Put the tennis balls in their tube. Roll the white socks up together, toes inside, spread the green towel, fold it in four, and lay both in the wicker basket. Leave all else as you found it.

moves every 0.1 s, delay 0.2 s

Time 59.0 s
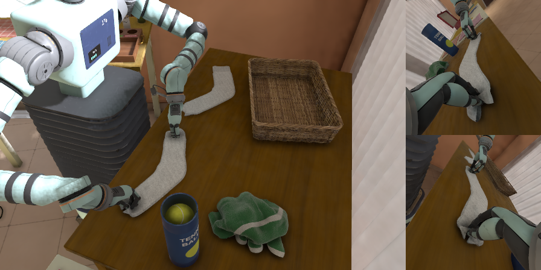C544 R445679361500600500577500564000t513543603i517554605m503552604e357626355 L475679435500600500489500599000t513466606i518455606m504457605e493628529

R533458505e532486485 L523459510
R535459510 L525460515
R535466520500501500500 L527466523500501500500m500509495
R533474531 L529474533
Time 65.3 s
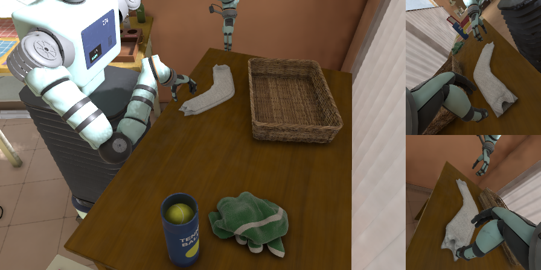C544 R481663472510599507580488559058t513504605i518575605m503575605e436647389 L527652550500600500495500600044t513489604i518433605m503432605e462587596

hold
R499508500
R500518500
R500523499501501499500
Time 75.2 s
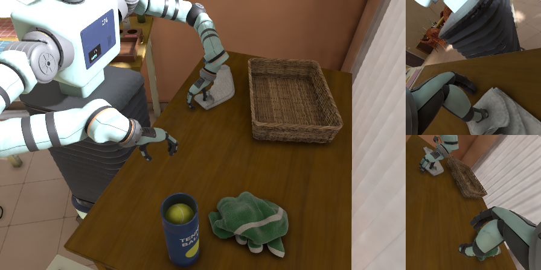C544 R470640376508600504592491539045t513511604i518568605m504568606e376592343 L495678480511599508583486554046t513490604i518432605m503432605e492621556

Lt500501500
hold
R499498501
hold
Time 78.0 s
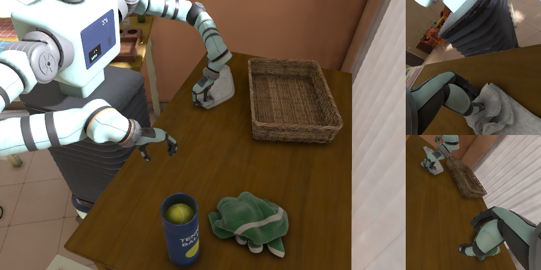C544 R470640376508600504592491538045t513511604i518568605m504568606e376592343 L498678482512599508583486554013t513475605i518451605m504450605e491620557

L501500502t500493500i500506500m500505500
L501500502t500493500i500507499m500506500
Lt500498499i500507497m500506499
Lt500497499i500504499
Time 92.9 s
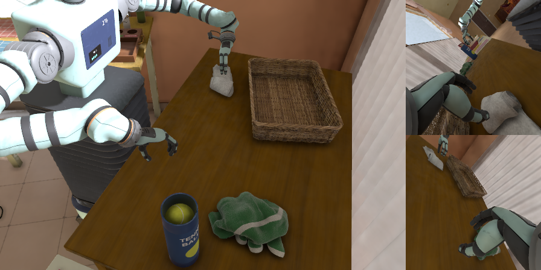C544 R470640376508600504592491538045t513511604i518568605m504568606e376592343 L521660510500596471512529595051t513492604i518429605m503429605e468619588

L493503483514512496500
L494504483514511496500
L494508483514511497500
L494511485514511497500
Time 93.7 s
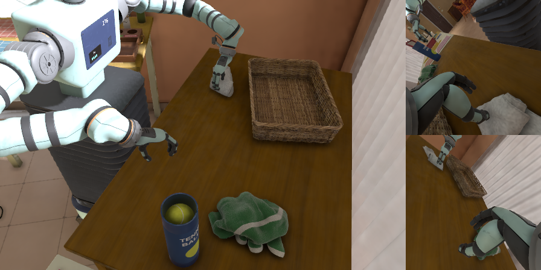C544 R470640376508600504592491538045t513511604i518568605m504568606e376591343 L516669498506599512544487589051t513492604i518429605m503429605e485618572

L500512502
hold
L499500501
hold
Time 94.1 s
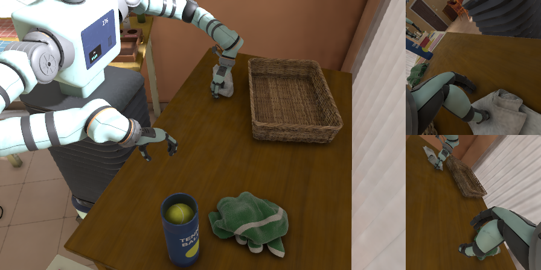C544 R470640376508600504592491538045t513511604i518568605m504568606e376591343 L516677498507599513546485587051t513492604i518429605m503429605e484622569

Lt499499500
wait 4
L500499502t500498500i500501500m500501500
L501499503t500495500i500505500m500505500
L501499503t500495500
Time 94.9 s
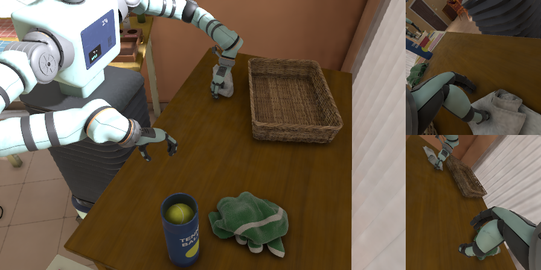C544 R470640376508600504592491538045t513511604i518568605m504568606e376592343 L516678498507599514546485587051t513492604i518429605m503429605e484622569

L501499503t500495500i500505500m500505500
Lt500495500i500505500m500505500
L500500503i500505500m500505500
L501500503t499496500i500505500m500505500
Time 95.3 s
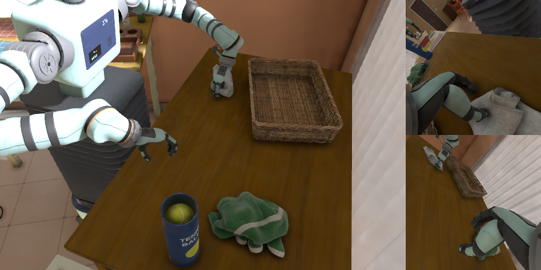C544 R470640376508600504592491538045t513511604i518568605m504568606e376592343 L517677499507599514546485587041t513488604i518434605m503435605e484622570

L501499503t499496500i500505500m500505500
L500499503t499496500i500505500m500505500
L500500503t499496500i500505500m500505500
L501500503t500496500i500505500m500505500
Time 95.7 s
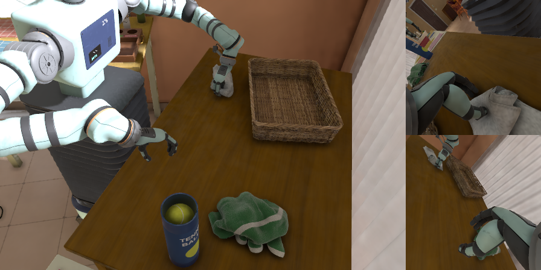C544 R470640376508600504592491538045t513511604i518568605m504568606e376592343 L517677499508599514546484587031t513485604i518441605m503441605e484622570

L501500503t500495500i500505500m500505500
L501500503t500495500i500505500m500505500
L500500503t499495500i500505500m500505500
L500500503t499495500i500505500m500505500
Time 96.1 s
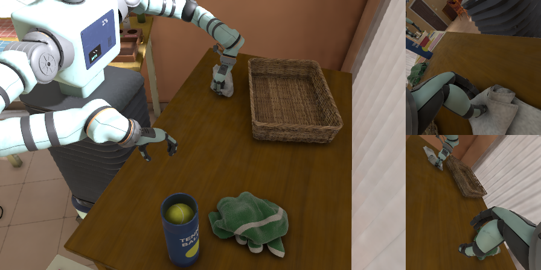C544 R470640376508600504592491538045t513511604i518568605m504568606e376592343 L518677500507599514546485587021t513481604i518447605m503447605e484622570

L501500503t499495500i500506500m500505500
L501501503t500494500i500506500m500505500
L500501503t500494500i500506500m500506500
L500501503t499494500i500507499m500506500
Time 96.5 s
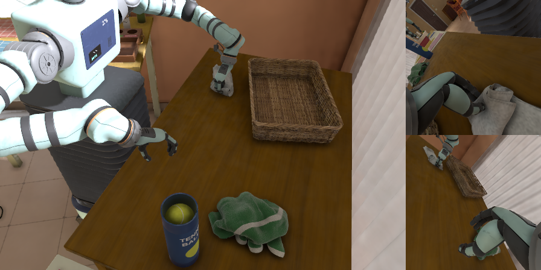C544 R470640376508600504592491538045t513511604i518568605m504568606e376592343 L518677501508599514546485587011t513476605i518453606m503453606e484621571

L501501503t499493499i500507498m500506499
L500501503t499493499m500506499
Lt500492498i499505498m501503498
Lt501483494i498510495m501506496
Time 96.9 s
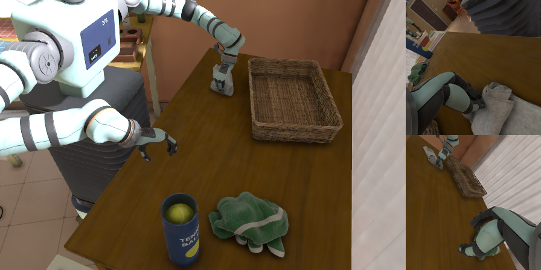C544 R470640376508600504592491538045t513511604i518568605m504568606e376592343 L519677502508599513546485587002t513473605i518459605m503458606e484621571

Lt502474489i497516492m501509494
Lt502473489i497517492m501510495
hold
L500499501t503474488
L500493503497498502500t503472488i497517491m503510495
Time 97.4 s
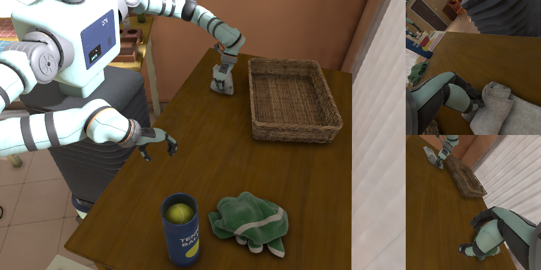C544 R470640376508600504592491538045t513511604i518568605m504568606e376592343 L519677502508599513546485587000t513471605i518460605m502460605e484621571

L500485506494496503500
L501477509490495504500
L501473512487494505500
L501476515487492505500
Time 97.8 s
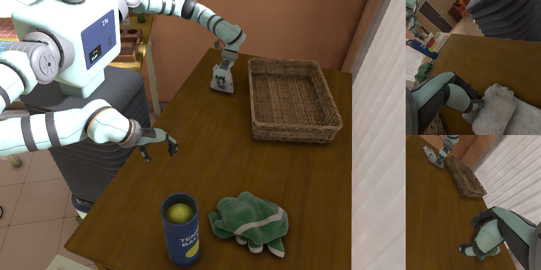C544 R470640376508600504592491538045t513511604i518568605m504568606e376592343 L519673503504600508543491590000t513471605i518459605m502461606e483620573

L501483517487490505500
L501489520487489504500
L502493521487489503500
L501495522488489503500
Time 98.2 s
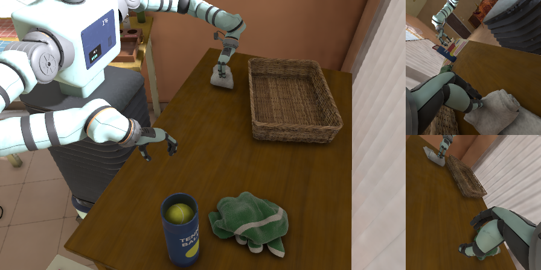C544 R470640376508600504592491538045t513511604i518568605m504568606e376591343 L520664509497599488531512594000t513471605i518459605m502461606e477617581

L501498523488489503500
L502502524488489502500
L502506525489488502500
L501512525492489502500e478521505
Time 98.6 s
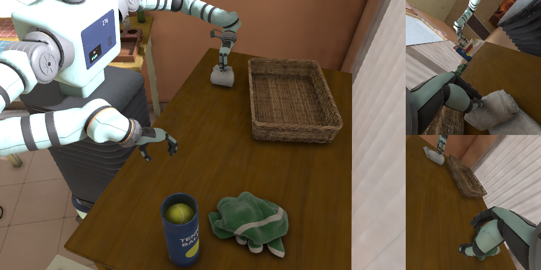C544 R470640376508600504592491538045t513511604i518568605m504568606e376591343 L521663518497595469514531594000t513471605i518459605m502461606e468618589

L501517524494491501500e479528499
L500519520496493500500e484523497
L500517516498495500500e489517497
L500509509499497500500e495511497
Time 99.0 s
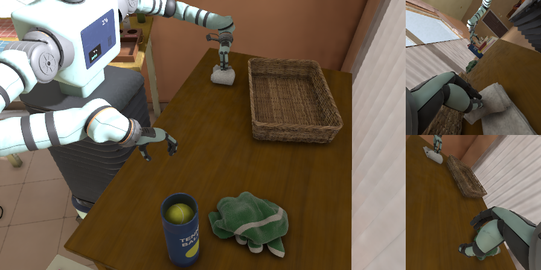C544 R470640376508600504592491538045t513511604i518568605m504568606e376592343 L522669529500590457499543590000t513471605i518459605m502461606e458626592

hold
L499499500
hold
hold
hold
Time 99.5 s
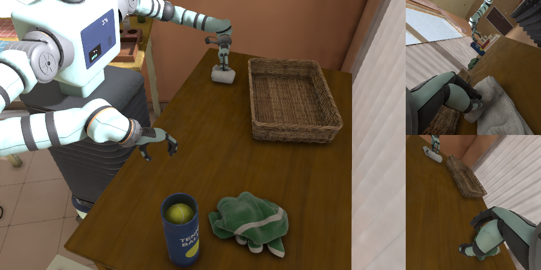C544 R470640376508600504592491538045t513511604i518568605m504568606e376592343 L522673532502590456495544590000t513471605i518459605m502461606e455631591

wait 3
Lt502478491i498513494m502505497
Lt501496497i500494500m501490500
Lt500516500i500475501m499473501
Lt500523500i500474501m500475500
Lt500523500i499476499m501482499
Lt500512500m502489499
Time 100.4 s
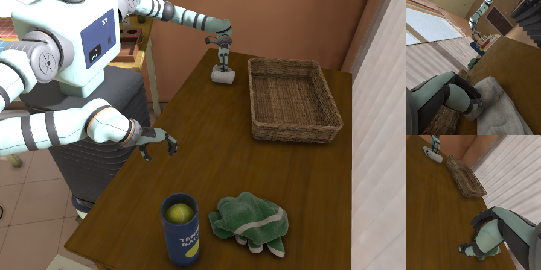C544 R470640376508600504592491538045t513511604i518568605m504568606e376592343 L522673532502590456495544590008t513471604i518452606m502450606e455631591

Li500494499
hold
hold
hold
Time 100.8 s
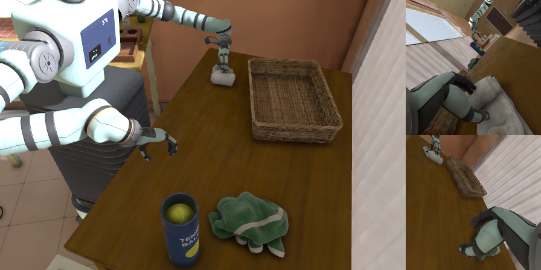C544 R470640376508600504592491538045t513511604i518568605m504568606e376592343 L522673532502590456495544590051t513493605i517429605m504430606e455631591

L499493503
L499484507
L498473505502501500500e499492505
L497464498505502499500
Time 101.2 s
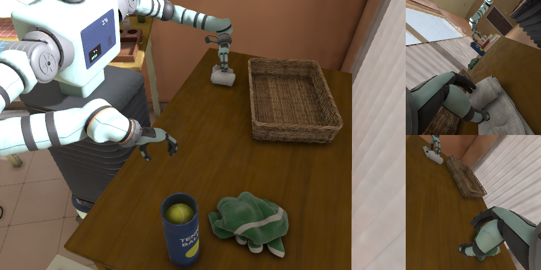C544 R470640376508600504592491538045t513511604i518568605m504568606e376592343 L522671533502590456495544590053t513493605i518428605m504429606e454630592

L497470489509504499500
L497486481514506499500
L497498477517506499500
L497503476517506499500
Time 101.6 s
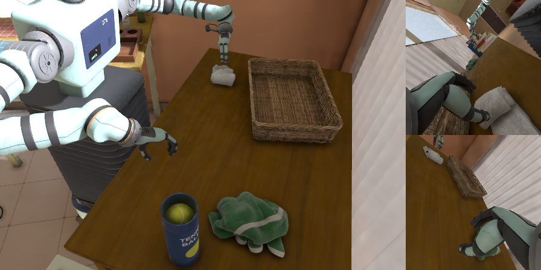C544 R470640377508600503592491538045t513511604i518568605m504568606e376592343 L521660531501594466500534594053t513493605i518428605m504429606e456623595

L496504476517507499500
L496505476517507498500
L496507477516506498500
L496511478516506499500
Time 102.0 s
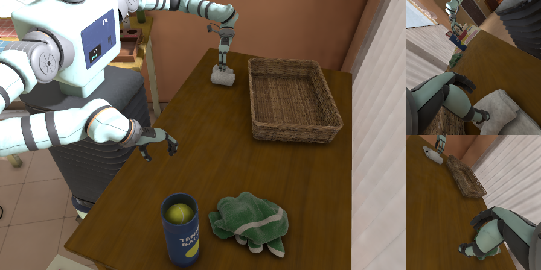C544 R470640376508600503592491538045t513511604i518568605m504568606e376592343 L520662521501600492510507599053t513493605i518428605m504429606e465618591

L497517483513505499500
L498523491508503499500
L499524498
L499522502501501500500
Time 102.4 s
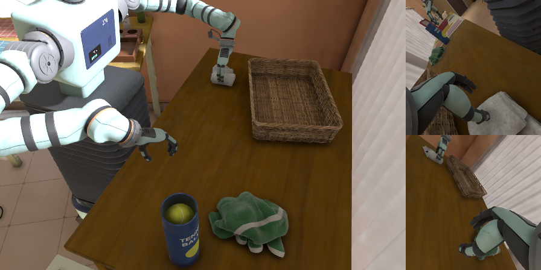C544 R470640376508600504592491538045t513511604i518568605m504568606e376592343 L519669513503599514518486597053t513493605i518428605m504429606e475619583

L499516503
hold
hold
hold
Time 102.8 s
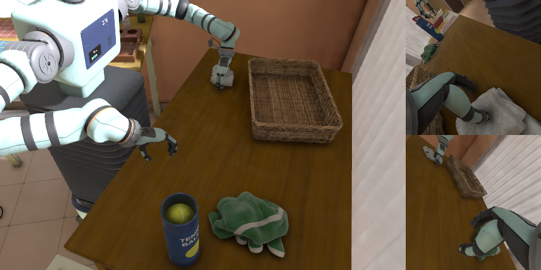C544 R470640376508600504592491538045t513511604i518568605m504568606e376591343 L519677513503599516519484597053t513493605i518428605m504429606e475623580

Lt500499499
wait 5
L500500502t500493500i500505500m500505499
L500500503t500493501
L500499503i500505500m500505500
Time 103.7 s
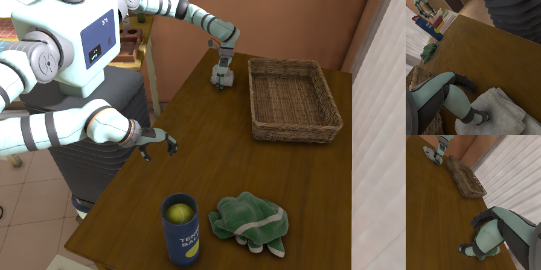C544 R470640376508600504592491538045t513511604i518568605m504568606e376592343 L519677513503599516519484597053t513493604i518428605m504429606e475624580

L500499503i500505500m500505500
L500500503t500495500i500505500m500505500
L500500503i500505500m500505500
L500500503t500496500i500505500m500505500
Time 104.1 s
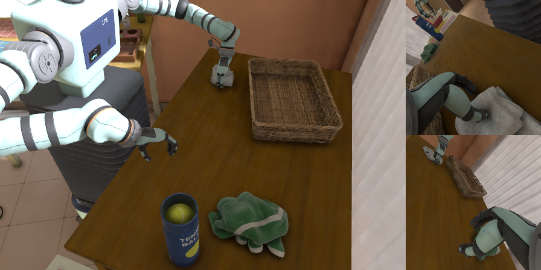C544 R470640376508600504592491538045t513511604i518568605m504568606e376592343 L519677514503599516519483597043t513489605i518434605m504435605e475623581

L499500504t500495500i500505500m500505500
L499500504i500504500m500505500
L500500503t500495500i500505500m500505500
L500501503t500495500i500504500m500505500
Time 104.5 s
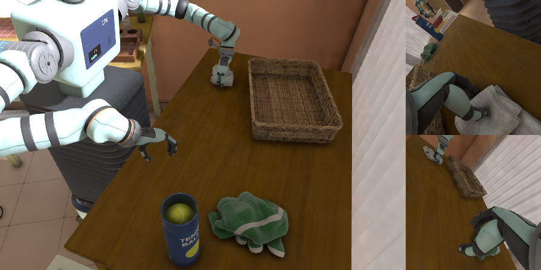C544 R470640376508600504592491538045t513511604i518568605m504568606e376592343 L520677515503599516519483597033t513486605i518441605m504441605e474623581

L500501503t500495500i500505500m500505500
L499500503t500495500i500505500m499505500
L499501503t500494500i500505500m499505500
L500501503t500494500i500505500m500505500
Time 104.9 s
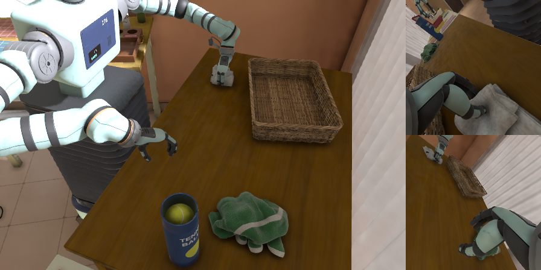C544 R470640376508600504592491538045t513511604i518568605m504568606e376592343 L520677516503599516519483597024t513482605i518446605m504447605e474623582

L500501504t500493500i500505500m500506500
L500501504t500493500i500506500m500506500
L500501504t500497499i500507499m500507499
L500502504t500498499i500507499m500507499
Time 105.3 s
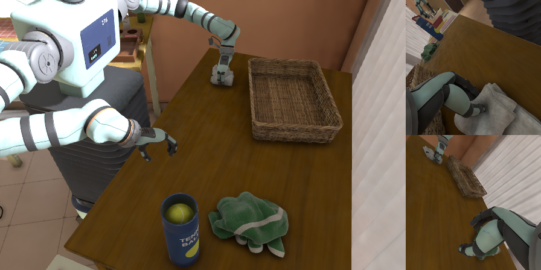C544 R470640376508600504592491538045t513511604i518568605m504568606e376592343 L520677517503599516519483597016t513479605i518451606m503451606e474623582

L500502504i500507499m500507499
L500501504i500506498m500506499
L500501505i499505499m501504499
Lt501487497i499506497m501504497
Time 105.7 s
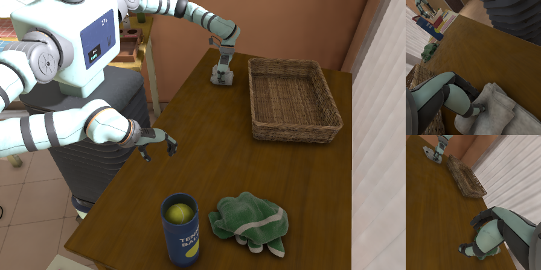C544 R470640376508600504592491538045t513511604i518568605m504568606e376592343 L520677518503599516519484597010t512479605i518456606m503457606e473622582

Lt502477494i498511495m501507496
Lt503471490i498515492m501509494
Li498515493m501509495
Li498516493
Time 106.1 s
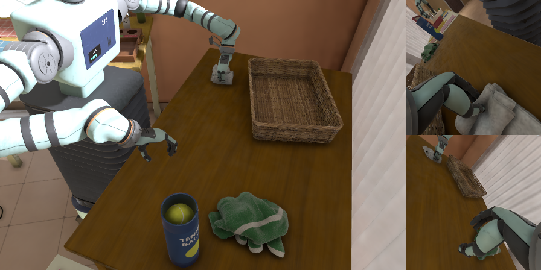C544 R470640376508600504592491538045t513511604i518568605m504568606e376592343 L520677519503599516519484597007t512479605i518459605m503459606e473622583

L500499502498500500500t503473490m503510495
L500490503495499501500t503472490i498517492
L500480506492498501500t503471490m503511495
L500472510488497502500i498517491
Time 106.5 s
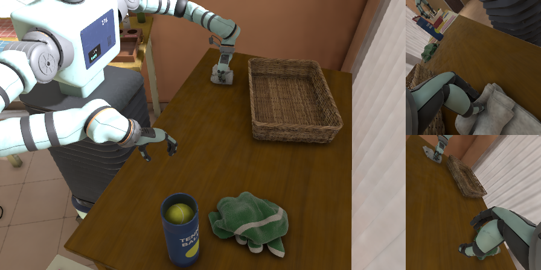C544 R470640376508600504592491538045t513511604i518568605m504568606e376592343 L520676519503599515519484597006t512477605i518460605m502459605e473622583

L499469515484496502500t503470489i497517491
L499475520483495502500
L500483524484495502500
L500489527484494502500
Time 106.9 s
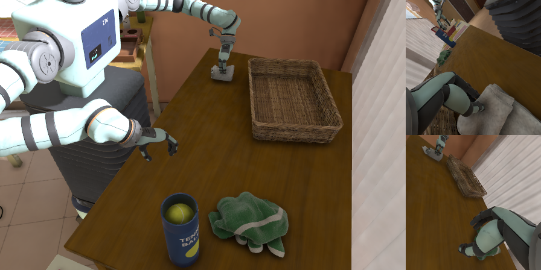C544 R470640376508600504592491538045t513511604i518568605m504568606e376592343 L521666522501600499515501599005t512477605i518459605m502460607e468618589

L500495530484493501500
L500501532485493501500
L500507532487494501500e482522501
L500515529490495501500e486527495
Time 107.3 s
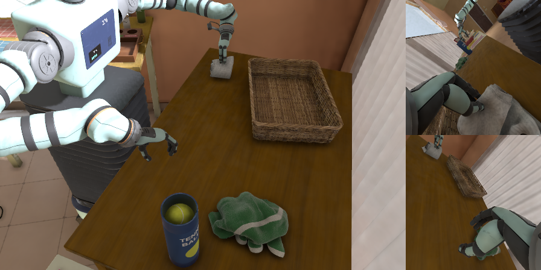C544 R470640376508600504592491538045t513511604i518568605m504568606e376592343 L521661533500597474506526596004t512476605i518459605m503459607e459618595

L500521524494496500500t504471489e490526492
L500521518497497500500e494522491
L499517513498498500500m502512493
L499508507
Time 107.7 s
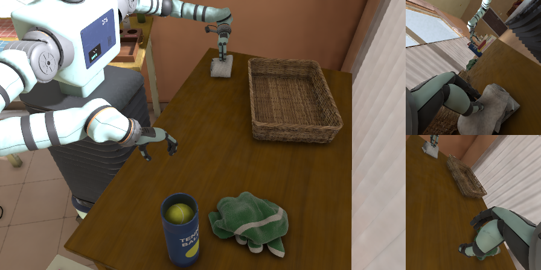C544 R470640377508600504592491538045t513511604i518568605m504568606e376592343 L521667545501591459498541591004t512476605i519459605m502459607e452628594

hold
hold
hold
hold
hold
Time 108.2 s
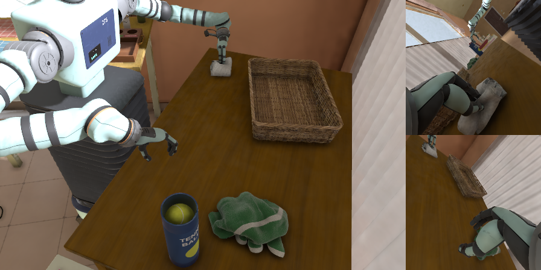C544 R470640376508600504592491538045t513511604i518568605m504568606e376592343 L521672549502591458497542591004t512475605i519459605m503459607e451631593

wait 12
Lt503477492i498512494m501507495
Lt502493497i500493501m500491498
Lt501510499i500480501m500477499
Lt501515500i501475500m500477499
Lt500517501i500476498m500482499
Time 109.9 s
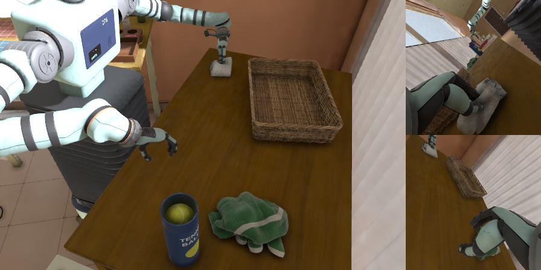C544 R470640376508600504592491538045t513511604i518568605m504568606e376592343 L521672549502591458497542591008t512474604i517455606m503453606e451631593

Lt500509500i500488499m500492499
Lt500503500i500497500
hold
Li500502500
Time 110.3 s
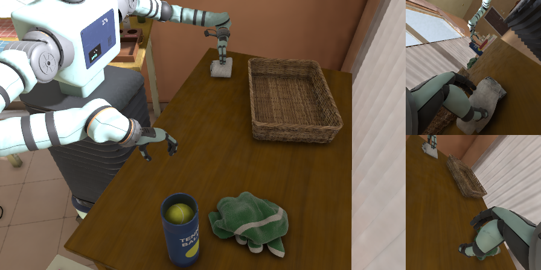C544 R470640376508600504592491538045t513511604i518568605m504568606e376592343 L521672549502591458497542591046t512489604i518430605m503432605e451631593

hold
R497497505500498500500 L499492503
R495495513501495499500 L499483507e499495504
R492493522501491498500 L498469505e498493505
R489491530501488497500 L498457497501499500500e498487508
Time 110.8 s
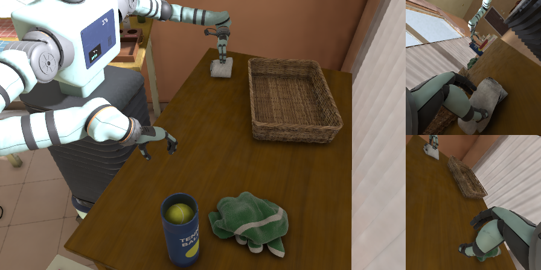C544 R470639378508600504591491540045t513511604i518568605m504568606e376592343 L521670550502591458497542591045t512490605i518433605m503432605e451631593

R489490529502489497500 L497460480502497501500
R491493523502491498500 L496473460503495502500
R495496513501494499500 L496483449504493501500
R498498504 L496489445505492501500
